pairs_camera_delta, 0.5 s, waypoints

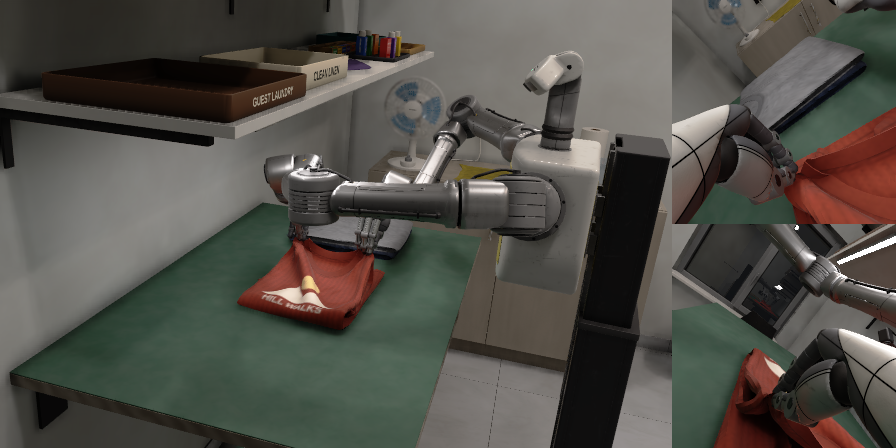R 87 67 1707, -28 95 -14, -35 -24 -91, 0, tips 19 50 132, 21 62 137, 6 55 134, -11 52 131. L -99 33 1776, -6 94 33, -31 30 -90, 0, tips 19 -52 131, 25 -60 136, 5 -59 136, -11 -53 131. Base. Camera 720, 6 -94 -33

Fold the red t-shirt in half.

R: position x=+3 y=+9 z=+13 rotation rx=+0.1 ry=+0.1 rz=-0.2 grip=+1 thumb thumb_x=+2 thumb_y=+24 thumb_z=-13 index index_x=+0 index_y=-23 index_z=-10 middle middle_x=-1 middle_y=-7 middle_z=-4 | L: position x=+3 y=+8 z=+13 rotation rx=-2.0 ry=-0.3 rz=+0.5 thumb thumb_x=+2 thumb_y=-21 thumb_z=-11 index index_x=-3 index_y=+17 index_z=-8 middle middle_x=+0 middle_y=+10 middle_z=-5 ring ring_x=+0 ring_y=+0 ring_z=+0 | base forward=+0 left=+0 turn_left=+0.0
